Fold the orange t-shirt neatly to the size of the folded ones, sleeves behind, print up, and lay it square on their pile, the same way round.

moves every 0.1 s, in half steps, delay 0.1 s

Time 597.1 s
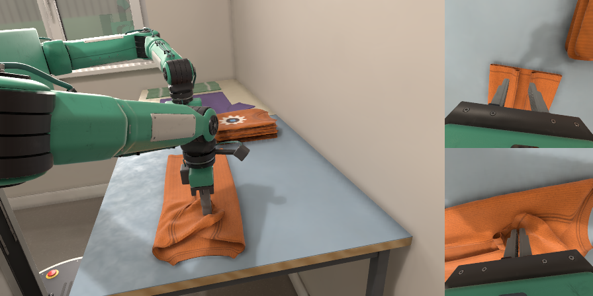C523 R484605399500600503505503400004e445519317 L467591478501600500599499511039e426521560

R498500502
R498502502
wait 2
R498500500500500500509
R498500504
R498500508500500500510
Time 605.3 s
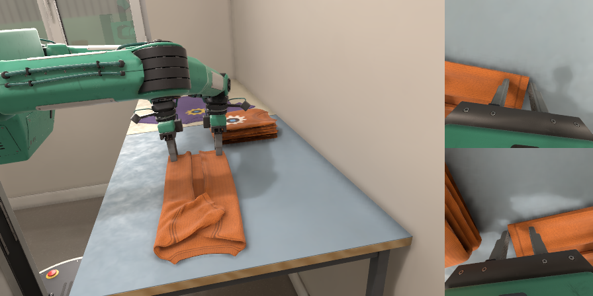C523 R488605481495600492511493401040e470523398 L454604477506600494490507599039e421534566

hold
hold
R498500498 L498500500
R498502498 L498502500
R498504498 L498504498
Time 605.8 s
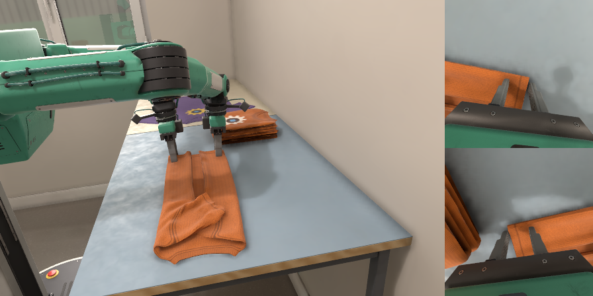C523 R488606481496600492511493401040e470523398 L454605477506600493490507599039e422534566

R498504498 L500504498
R498504498 L500504498
L498504498
hold
R498504498
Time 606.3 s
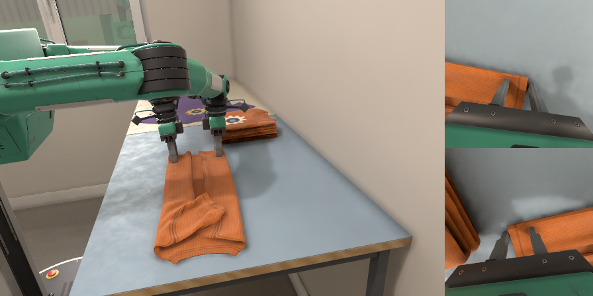C523 R488606481496600492511493401040e470523398 L454606476506600493490507599039e422534566

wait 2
R498504498500500500496 L498504498500500500496
R498504496498500500500 L500504496
R498504494498500500496 L500504496498500500496
R500504492496500500500 L498504494
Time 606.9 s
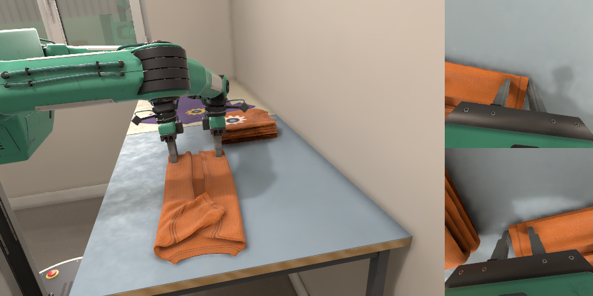C523 R488606481496600492511492401032e470523398 L455606476506600493490508599031e422534566

R500502492496500500496 L498504494498500500496
R498504492 L498502494
R498502492498500500496 L498502494498500500496
R498502492496500500500 L498504494498500500500
